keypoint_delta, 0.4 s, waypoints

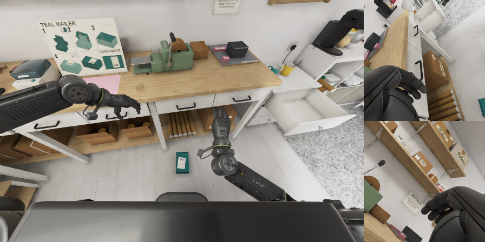R 141 423 317, 5 50 87, 3 -87 50, 61, tips 12 3 105, 18 76 105, 3 76 105, -10 76 102, -23 77 91. L -224 410 326, -4 100 6, -87 -1 -49, 60, tips 12 -3 104, 18 -76 105, 3 -76 105, -11 -76 102, -23 -77 91. Base. Head 0 54. Camera 1358, 0 81 58, 100 0 0

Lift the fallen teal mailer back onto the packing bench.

R500605500500496502500504497t500500500i500500500m500499500r500500500l500500500 L500605500503501502496501497t500500500i500500500m500500499r500500500l500500500 B500500500
